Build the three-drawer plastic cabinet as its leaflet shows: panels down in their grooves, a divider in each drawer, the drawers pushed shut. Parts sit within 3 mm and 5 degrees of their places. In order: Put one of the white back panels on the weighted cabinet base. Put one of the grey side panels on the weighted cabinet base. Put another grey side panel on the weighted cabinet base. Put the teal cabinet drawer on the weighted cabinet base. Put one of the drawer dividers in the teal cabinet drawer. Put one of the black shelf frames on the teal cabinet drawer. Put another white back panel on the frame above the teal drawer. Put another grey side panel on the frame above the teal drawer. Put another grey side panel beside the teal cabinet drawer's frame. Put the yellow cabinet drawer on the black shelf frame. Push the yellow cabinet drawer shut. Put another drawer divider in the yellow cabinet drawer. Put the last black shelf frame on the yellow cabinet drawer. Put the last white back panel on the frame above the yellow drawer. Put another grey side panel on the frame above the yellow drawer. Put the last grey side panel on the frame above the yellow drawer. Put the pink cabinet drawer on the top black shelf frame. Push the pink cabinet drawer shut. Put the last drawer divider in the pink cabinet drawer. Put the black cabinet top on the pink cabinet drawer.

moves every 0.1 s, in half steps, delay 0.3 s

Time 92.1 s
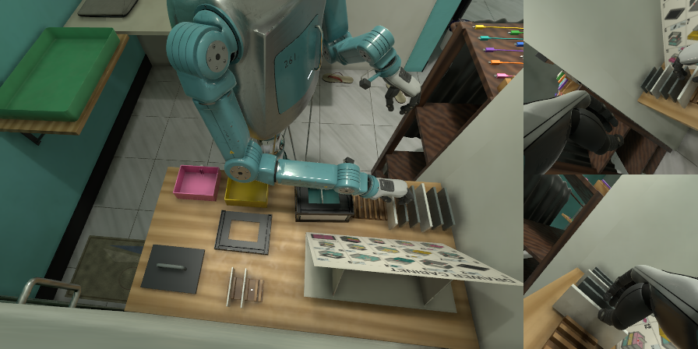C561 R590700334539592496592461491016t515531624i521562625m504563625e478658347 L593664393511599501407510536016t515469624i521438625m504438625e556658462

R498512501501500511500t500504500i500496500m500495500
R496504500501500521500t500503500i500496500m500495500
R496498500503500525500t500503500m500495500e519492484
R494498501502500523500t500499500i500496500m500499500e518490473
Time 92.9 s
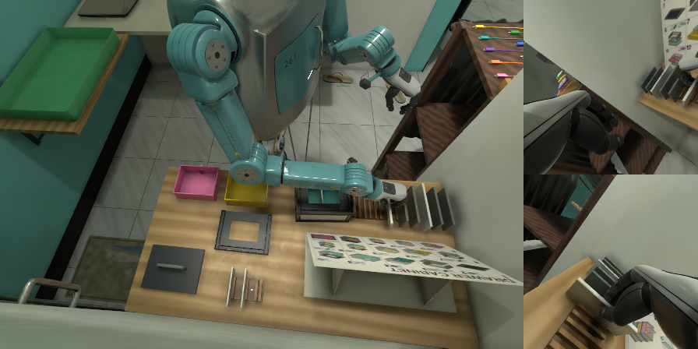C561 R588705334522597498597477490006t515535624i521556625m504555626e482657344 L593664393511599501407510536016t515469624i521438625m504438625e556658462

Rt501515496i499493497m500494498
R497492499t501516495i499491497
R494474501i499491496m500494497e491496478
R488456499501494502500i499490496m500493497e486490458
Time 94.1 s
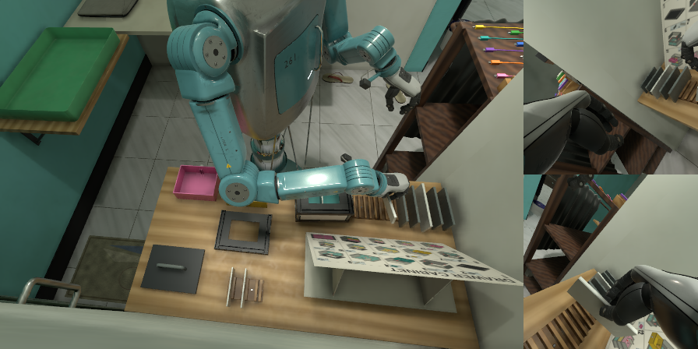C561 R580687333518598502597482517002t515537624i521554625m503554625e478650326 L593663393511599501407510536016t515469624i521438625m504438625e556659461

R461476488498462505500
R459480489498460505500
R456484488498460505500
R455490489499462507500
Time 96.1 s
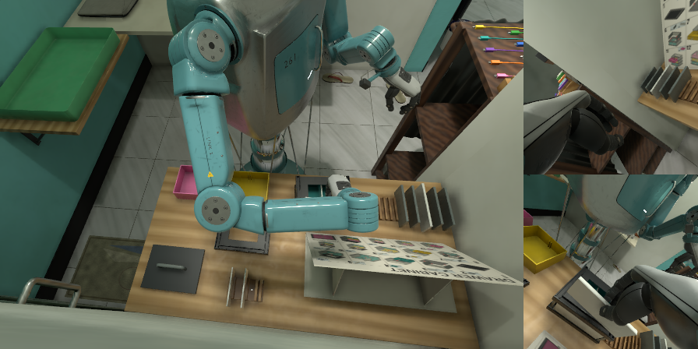C561 R537680325496600501506500600002t515537624i521554625m503554625e471631304 L593663393511599501407510536016t515469624i521438625m504438625e556659461

hold
hold
hold
R500502500498498501500
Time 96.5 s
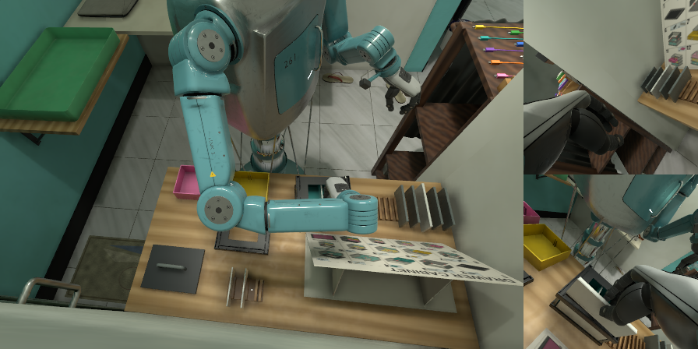C561 R537682325496600501503499600002t515537624i522554625m504554626e472632305 L593664393511599501407510536016t515469624i521438625m504438625e556659461

R501508502499496503500
R501510502499494503500
R501510502
R503510501
R504508500
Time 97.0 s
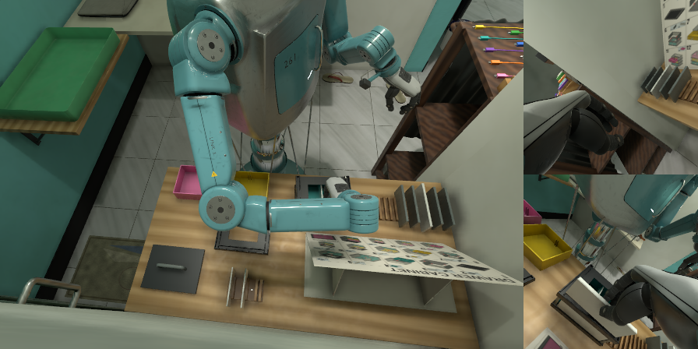C561 R537683326495600500501500600002t515537624i522554625m504554626e473632305 L593663393511599501407510536016t515469624i521438625m504438625e556659461

R504506500
R500504500500500496500
R496504500499500494500
R494506501499500494500
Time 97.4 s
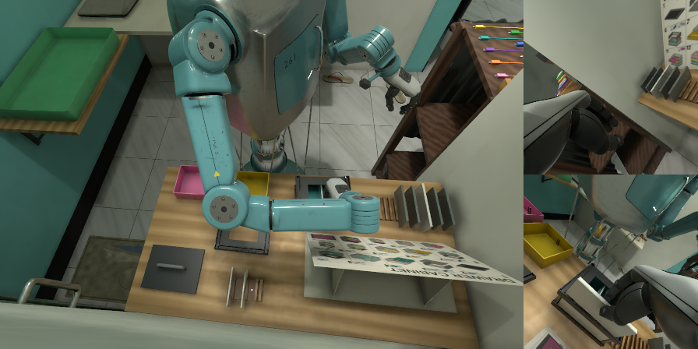C561 R537685326494600500500500600002t515537624i522554625m504554626e474633306 L593663393511599501407510536016t515469624i521438625m504438625e556659461

R496508500500500496500
R497506499
R497504499
R498504501
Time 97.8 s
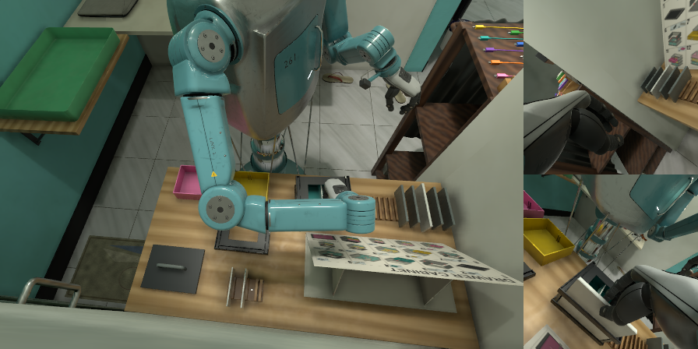C561 R537686326498600499500501600002t515537624i522554625m504554626e472633306 L593663393511599501407510536016t515469624i521438625m504438625e556659461

hold
hold
R500500500
hold
Rt501514495m501493496
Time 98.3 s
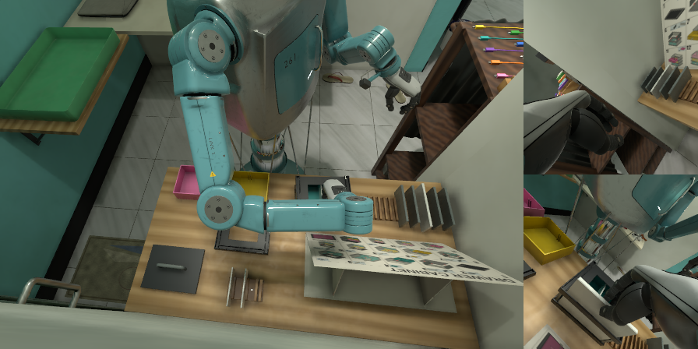C561 R537687326499600500500500600002t515537624i522554625m504554626e472633306 L593664393511599501407510536016t515469624i521438625m504438625e556659461

hold
Rt500510497i499494498m501495497
R500502500t500503499i500498499m500499499
Rt500499500i500501500m499501500
R500504500t500499500i500502500m499501500
Rt500498500i500502500m500502500
Rt500498500i500503500m500503500
R500500500t500495500i500506500m500508500
Rt500496500m500507500
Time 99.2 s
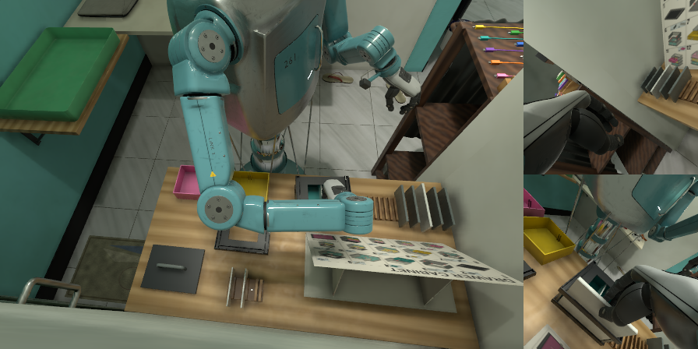C561 R536687326499600500500500600005t515535624i522555625m504555625e472633306 L593663393511599501407510536016t515469624i521438625m504438625e556659461

Rt500498500
Rm500501500
Rt500501500
hold
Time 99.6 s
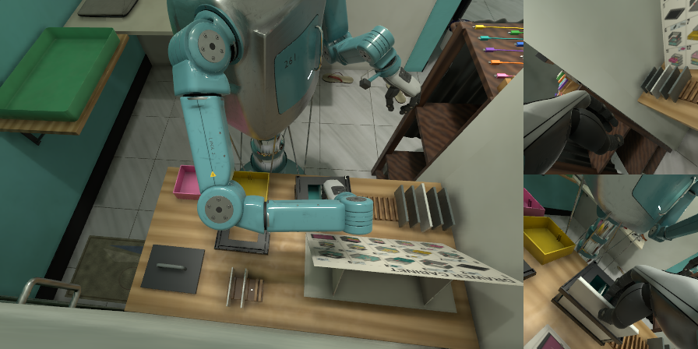C561 R536687326499600500500500600015t515531624i522560625m504561625e472633306 L593663393511599501407510536016t515469624i521438625m504438625e556659461

hold
R500488500
R500476500
R500468500
R500466500
R507460501501508497500
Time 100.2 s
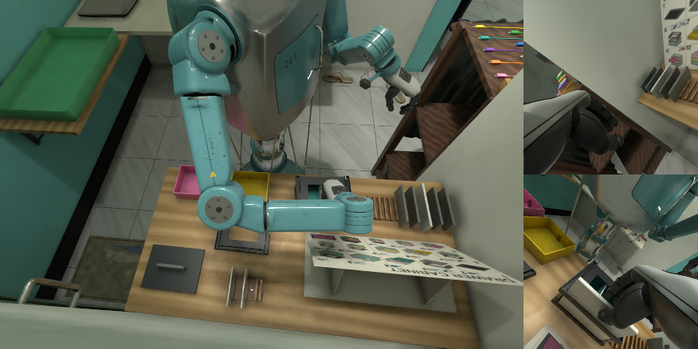C561 R536687326498600500500500600016t515531624i522562625m504562625e472633306 L593664393511599501407510536016t515469624i521438625m504438625e556659461

R516456501503518496500
R528464502506526495500
R540476505508530494500
R550490507507534492500
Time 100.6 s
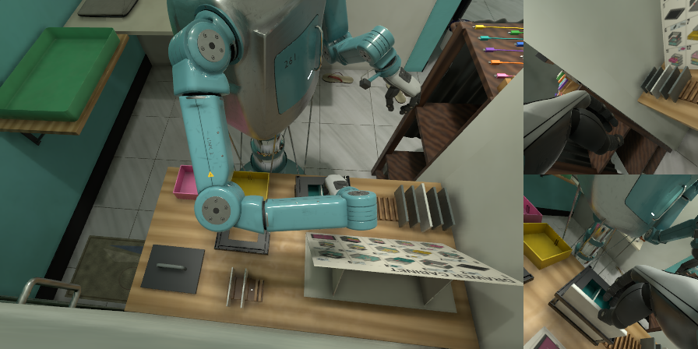C561 R537679326499600500502500600016t515531624i522562625m504562625e471631304 L593664393511599501407510536016t515469624i521438625m504438625e556659461

R553500508505536493500
R554506507507536492500
R555510509507536492500
R554514507507536492500
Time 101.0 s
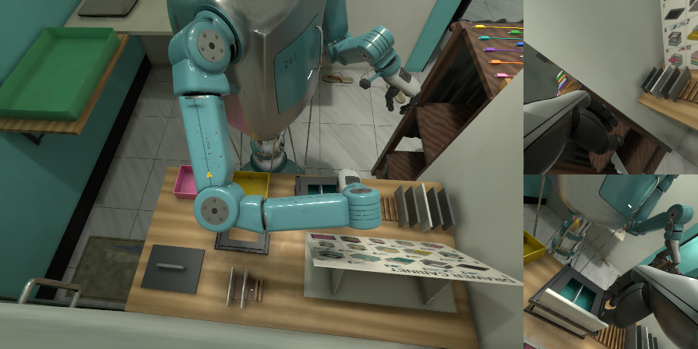C561 R545673327504600504523495597016t515531624i522562625m504562625e471632304 L593664393511599501407510536016t515469624i521438625m504438625e556659461

R553514508506536490500
R553514508506536490500
R551514509507538492500
R548514508505538493500
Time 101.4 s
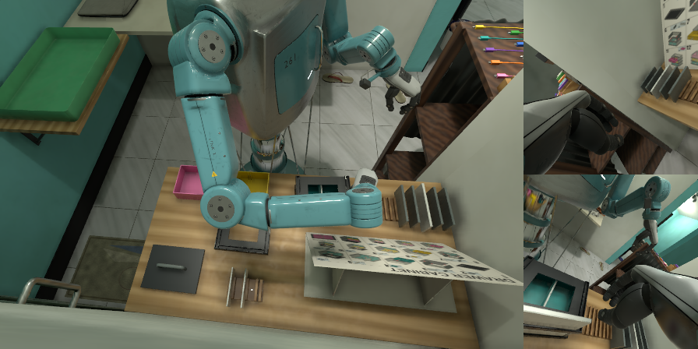C561 R557675329510599507547489587016t515531624i522562625m504562625e474635308 L593664393511599501407510536016t515469624i521438625m504438625e556659461

R546514509505536491500
R546514509506536490500
R546512507507536492500
R546512507507536492500
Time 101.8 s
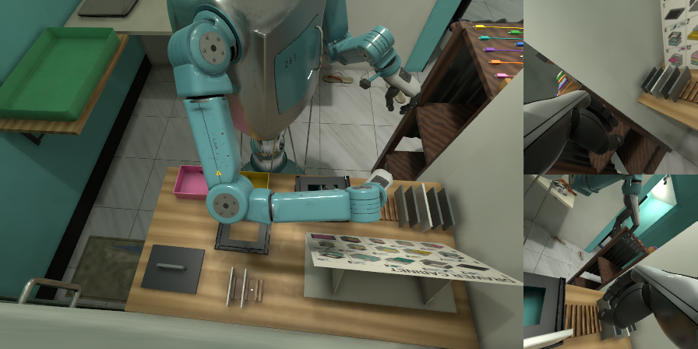C561 R568678330518598508568482571016t515531624i522562625m504562625e475640312 L593664393511599501407510536016t515469624i521438625m504438625e556659461

R545512505505538491500
R545512505505538491500
R545512505505536491500
R545514505505536493500
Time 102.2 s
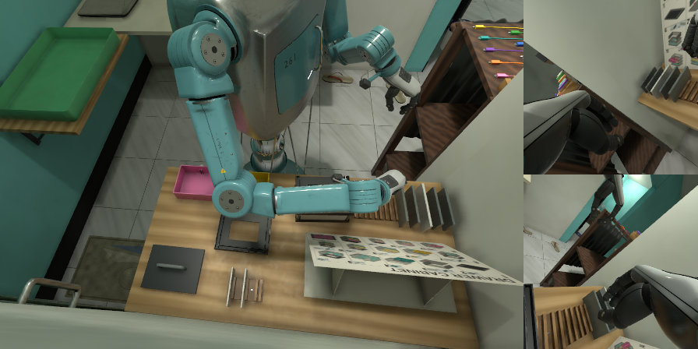C561 R578681332525597507583475549016t515531624i522562625m504562625e477644318 L593663393511599501407510536016t515469624i521438625m504438625e556659461

R544516503505538493500
R542520504505538491500
R539524503505536491500e522522558
R532534502505532493500e518516551
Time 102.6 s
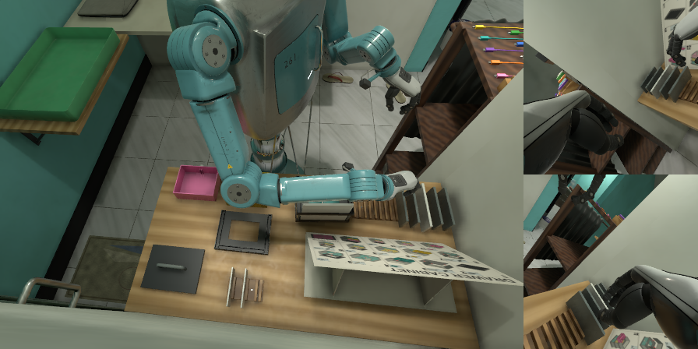C561 R588684332532595503592468524016t515531624i522562625m504562625e480649326 L593663393511599501407510536016t515469624i521438625m504438625e556659461

R523542502504528494500e516514552
R512544503500518496500
R504538500499510498500
R500524500
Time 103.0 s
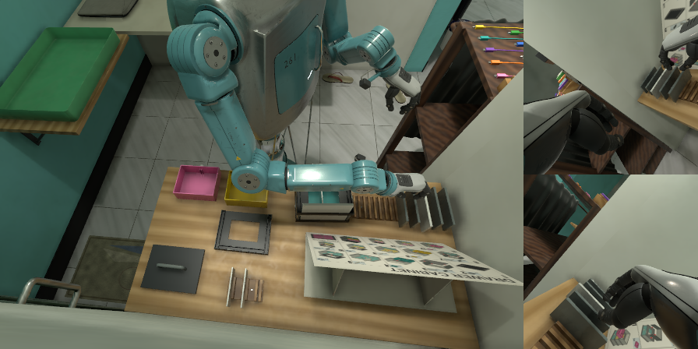C561 R597689333538593499593462499016t515531624i522562625m504562625e485654338 L593663393511599501407510536016t515469624i521438625m504438625e556659461

R500510500
R500502500
hold
hold
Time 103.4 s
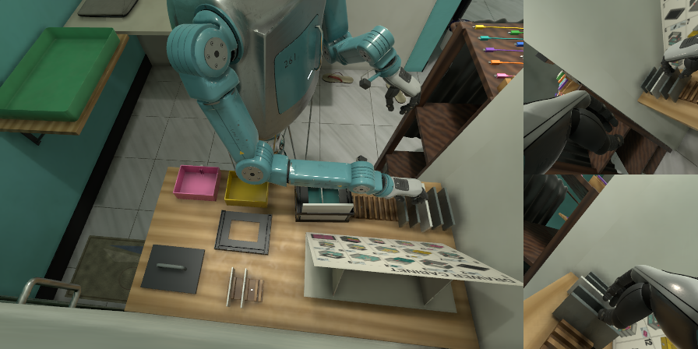C561 R598696333539592496591461490016t515531624i522562625m504562625e486655344 L593664393511599501407510536016t515469624i521438625m504438625e556658461

R500514500
R498526501500498500500
R498530501
R499528498t500503500i499497500m500497500
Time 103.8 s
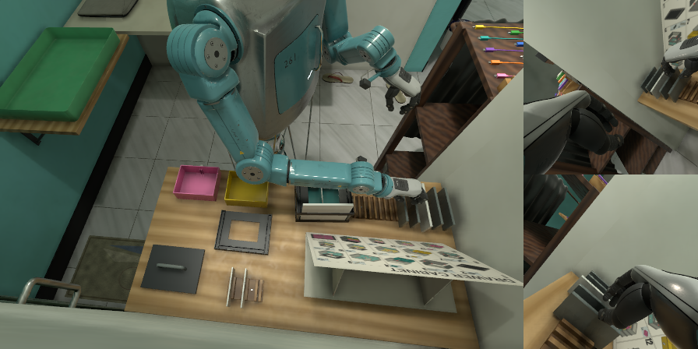C561 R598697333539592496591461490016t515531624i522562625m504562625e486655344 L593664393511599501407510536016t515469624i521438625m504438625e556658461

R500524500t500505500i499495500m500495500
R500520500t500505500
R498512501501500511500t500505500i500494500m500495500
R496504502501500521500t500505500i500494500m500495500
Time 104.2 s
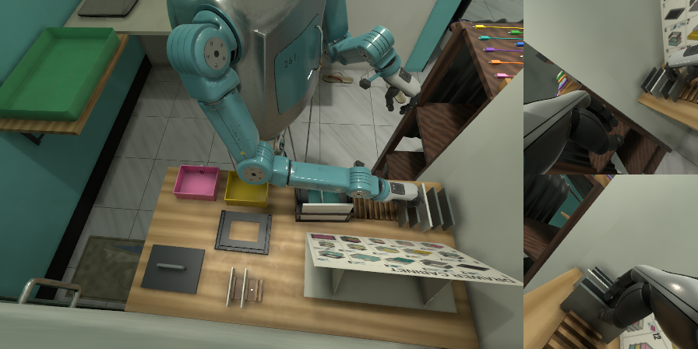C561 R598703333539592496592461491013t515533624i521561626m504561625e487655344 L593664393511599501407510536016t515469624i521438625m504438625e556658461

R494500501501500526500t500499500i500496500m500495500
R494500501502500523500t500504498i500497498m500499499
R496500500502500514500t501511496i500495497m501499498
R497500499501500506500t502517494i499491496m501497498
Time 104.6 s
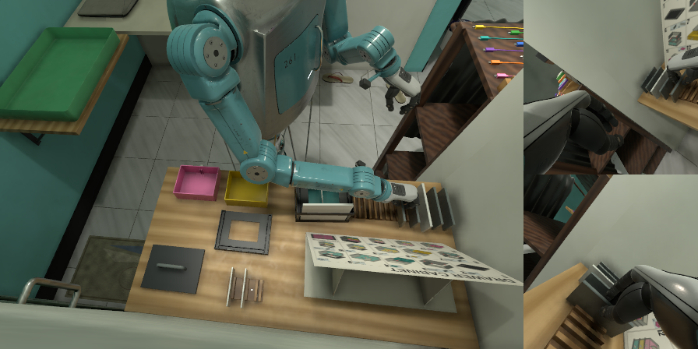C561 R597705333530595497595470491005t515536625i521555626m504556626e489654344 L593663393511599501407510536016t515469624i521438625m504438625e556658461

Rt502517494i499490496m501496498
Rt501515495m500495498
hold
R498492501
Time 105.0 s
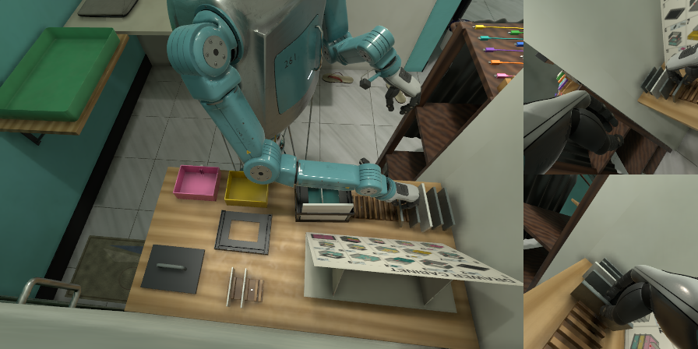C561 R596705333521598498597479491003t515538624i521555625m504556625e492653343 L593664393511599501407510536016t515469624i521438625m504438625e556658461

R494476501
R487456500501500502500e482498473
R476442501502498504500e474492450
R457442503504496509500e465490446
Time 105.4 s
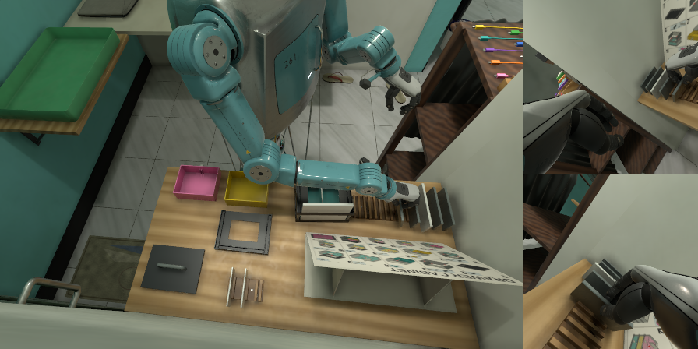C561 R596704333521598498597478491002t515538624i521555625m504556625e491653343 L593664393511599501407510536016t515469624i521438625m504438625e556658461

R434452505507496514500e454494456
R418458510508494516500
R409458517507494519500
R409454519506494517500
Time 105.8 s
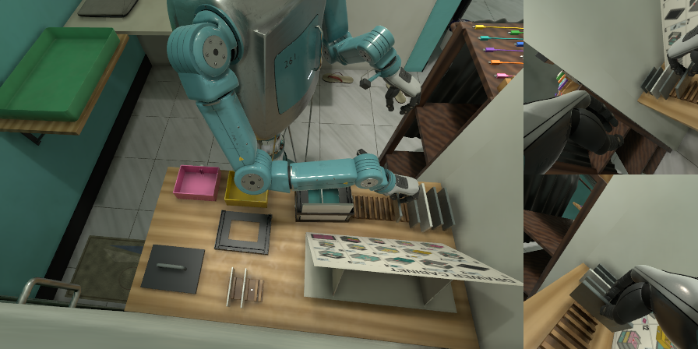C561 R589693334517599500598483492002t515538624i521555625m504556625e486652335 L594663393511599501407510536016t515469624i521438625m504438625e556659461

R419450517504496513500
R432460511503496510500
R446478508502496508500
R462500505501498506500
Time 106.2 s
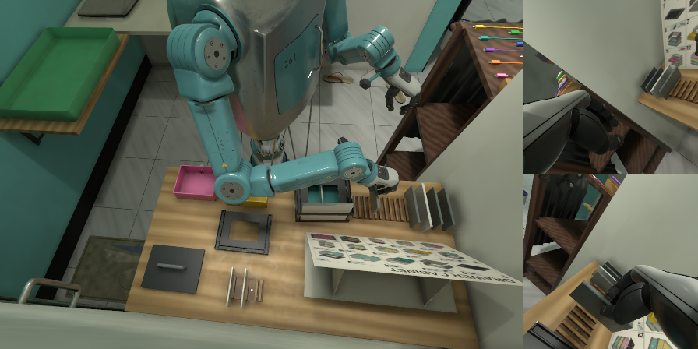C561 R570683337506600504600494495002t515538624i521555625m504556625e474652329 L593664393511599501407510536016t515469624i521438625m504438625e556658462

R481516502
R493522499
hold
R500504500
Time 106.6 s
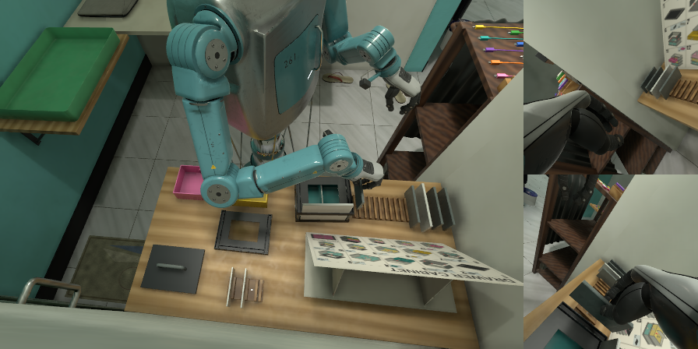C561 R560680339501600505600499497002t515538624i521555625m504556625e467651326 L593664393511599501407510536016t515469624i521438625m504438625e556658462

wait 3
R498502501
R494504501
R492506502
R489506501
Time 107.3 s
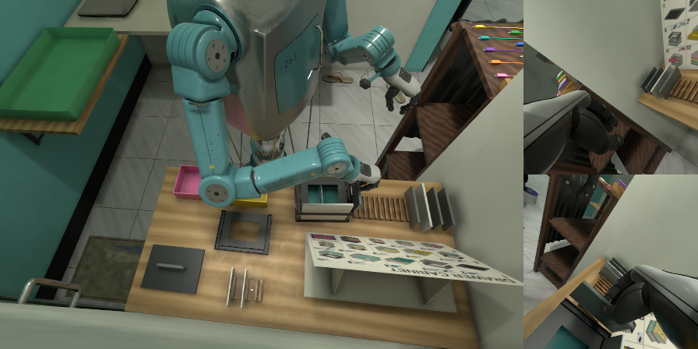C561 R559683339501600505600499497002t515538624i521555625m504556625e465651327 L593663393511599501407510536016t515469624i521438625m504438625e556658461

R491506500
R496508500
R499510498
R500508496
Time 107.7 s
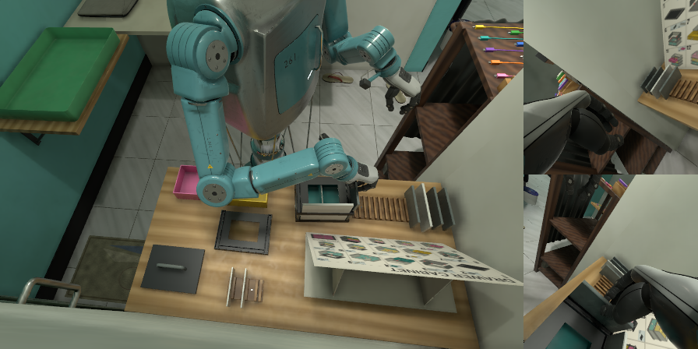C561 R558684339501600505600499497002t515538624i521555625m504556625e463652327 L593664393511599501407510536016t515469624i521438625m504438625e556658461

R499506494
R499506498496500500500
R499506503492500502500
R501504506491500500500
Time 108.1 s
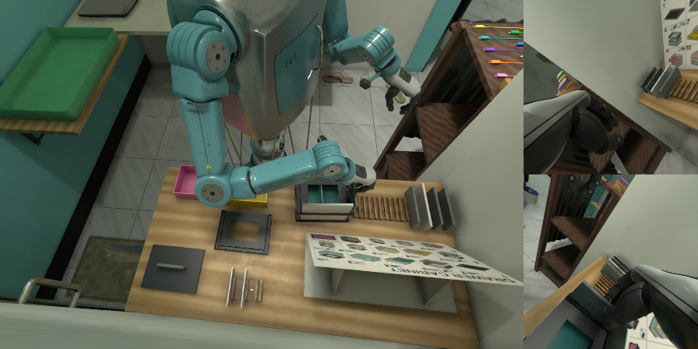C561 R557685339501600505600499497002t515538624i521555625m504556625e462652327 L593664393511599501407510536016t515469624i521438625m504438625e556658461

R501506506493500499500
R500508504
R499506503498500501500
R501504502
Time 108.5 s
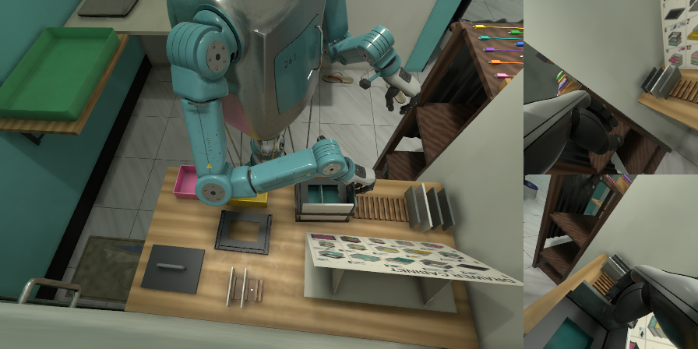C561 R557686339501600501600499497002t515538624i521555625m504556625e462652328 L593664393511599501407510536016t515469624i521438625m504438625e556658461

hold
R500504500
hold
Rt503514495
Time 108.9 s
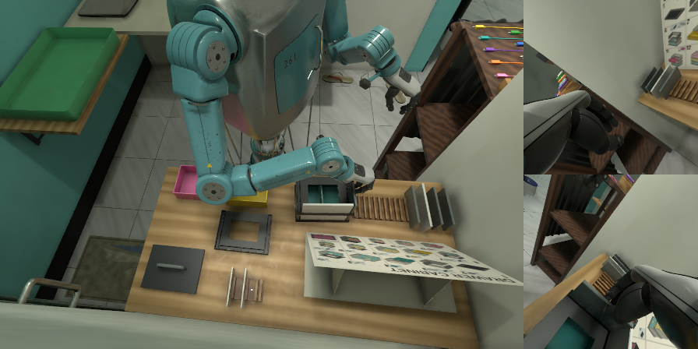C561 R557687339501600499600499497002t515538624i521555625m504556625e462652329 L593663393511599501407510536016t515469624i521438625m504438625e556658461

hold
hold
R500500500
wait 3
Rt501509497i500494498m500497498
R500502500t500501500i500499500m500499500
R500504500t500499500i500501500m500501500
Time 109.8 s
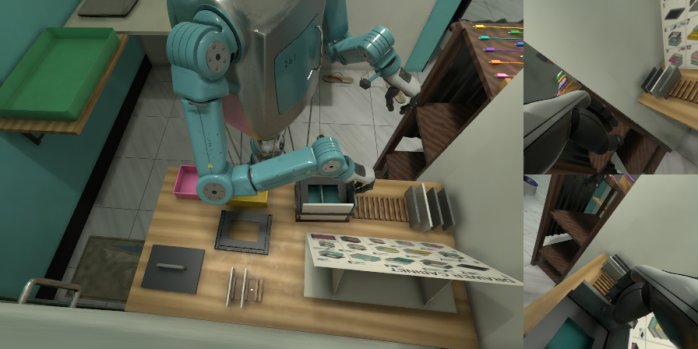C561 R557687339501600499600499497003t515538624i521555625m504556625e463652329 L593663393511599501407510536016t515469624i521438625m504438625e556658461

Rt500498500i500502500m500502500
Rt500498500i500502500m500503500
Rt500498500i500503500m500503500
Rt500496500i500505500m500504500
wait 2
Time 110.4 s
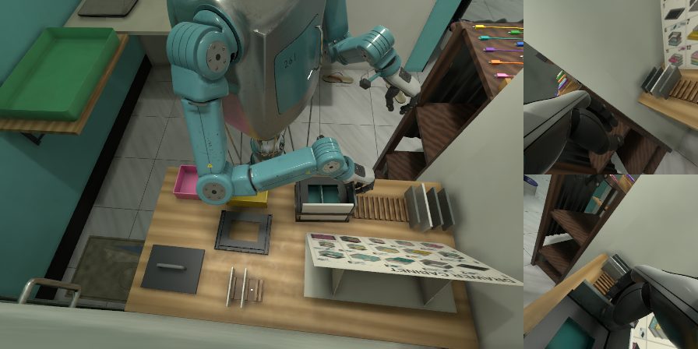C561 R557688339501600499600499497007t515536624i521558626m504558625e462653329 L593664393511599501407510536016t515469624i521438625m504438625e556658461

Rm500501500
Rt500499500
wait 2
R500488500
R500476500
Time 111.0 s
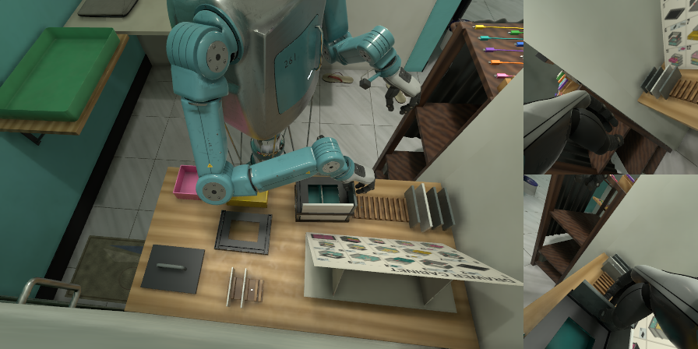C561 R557688339501600499600499497015t515532624i521562626m504562625e462653329 L593663393511599501407510536016t515469624i521438625m504438625e556658461

R500468500
R500464500
R510462497501500497500
R525464497501500493500
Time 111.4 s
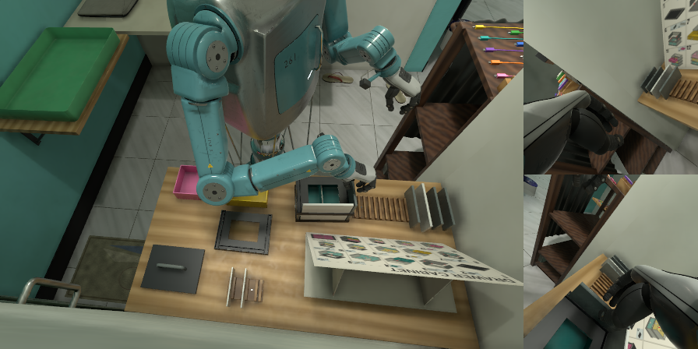C561 R557685339501600499600499497016t515532624i521562626m504562625e463652328 L593663393511599501407510536016t515469624i521438625m504438625e556658461

R546482493500502491500
R566504490499502489500
R585524488499504485500
R597536489499506480500
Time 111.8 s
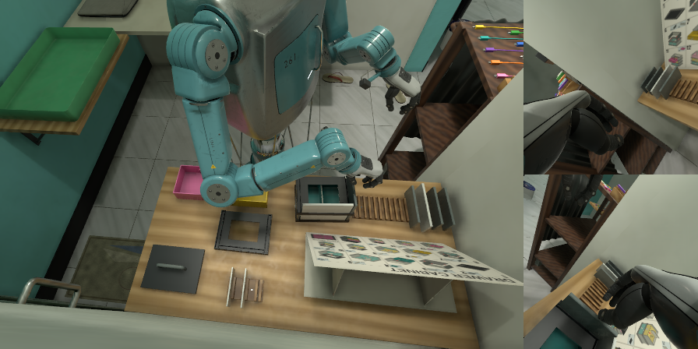C561 R561677339504600499600496497016t515532624i521562626m504562625e466651327 L593663393511599501407510536016t515469624i521438625m504438625e556658461

R602538491499506476500
R602536491498506472500
R600530487498506472500
R595528485499502474500
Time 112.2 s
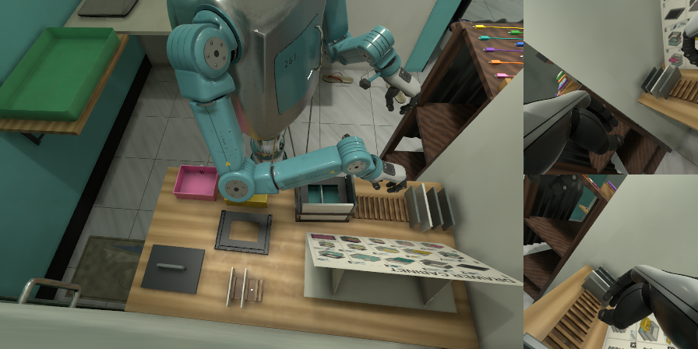C561 R580682336515599499599485493016t515531624i521562626m504562625e476652330 L593664393511599501407510536016t515469624i521438625m504438625e556658461

R578530487498500477500
R555536489498500481500
R529540495
R510538497
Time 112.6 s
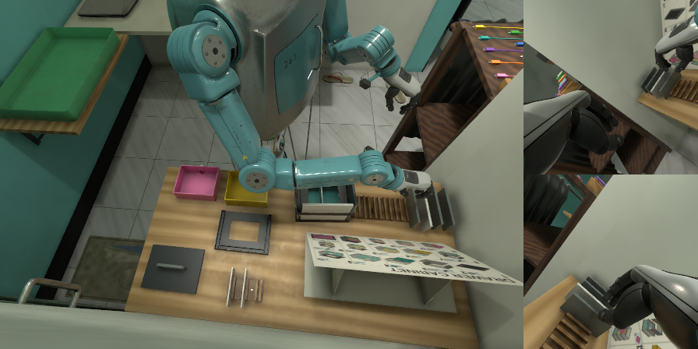C561 R601689333532595497594467491016t515531624i521562626m504562625e489652336 L593663393511599501407510536016t515469624i521438625m504438625e556658461

R502524499499500498500
R499510498499500498500
R500502500
hold
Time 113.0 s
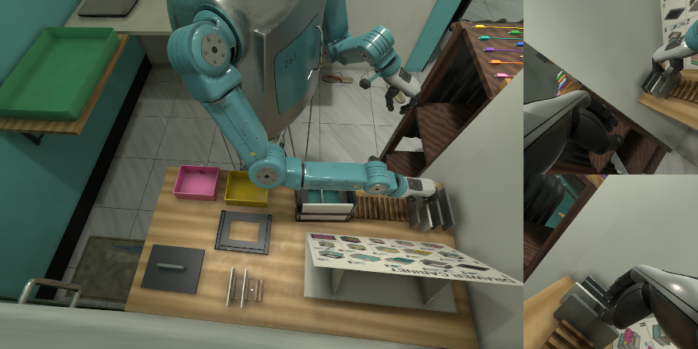C561 R607696332538592496592462491016t515531624i521562626m504562625e495650338 L593663393511599501407510536016t515469624i521438625m504438625e556658461

hold
R499514498
R499526498
R500530500501500497500
R500528500t500503500i500497500m500498500
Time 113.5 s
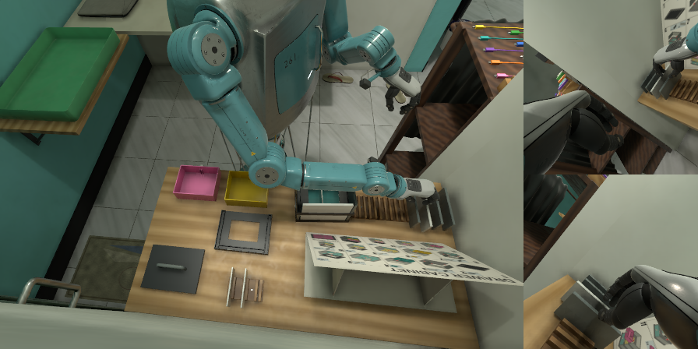C561 R607697332539592496592461491016t515531624i521562626m504562625e495650339 L593664393511599501407510536016t515469624i521438625m504438625e556658461

R500526500t500505500i500494500m500495500
R500520500499500503500
R496512502501500511500t500505500i500494500m500495500
R494504501501500521500t500504500i500494500m500495500
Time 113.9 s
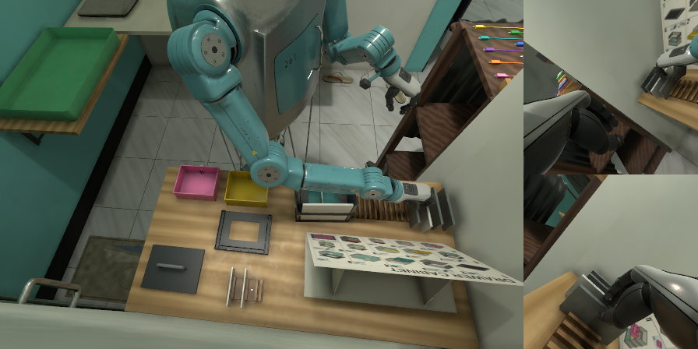C561 R606702332540592496591460491015t515532624i521562626m504562625e496650339 L593664393511599501407510536016t515469624i521438625m504438625e556658461

R494500501501500526500t500499500m500495500
R496498500502500523500t501503499i500496499m500499500
R496500500502500514500t501510496i499494497m500499498
R498500501501500506500t502517494i499492496m501498498
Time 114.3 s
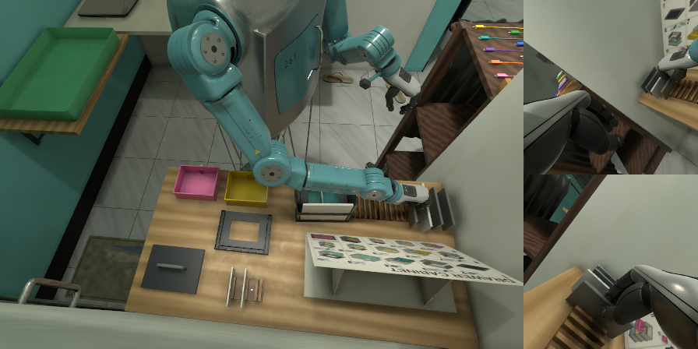C561 R606705332533594497594467491005t515536625i521556626m504556626e498649339 L593663393511599501407510536016t515469624i521438625m504438625e556658461

Rt502517494i499490495m501496497
R498500501i499489495
Rt501514495i499488495m500495498
R497490499
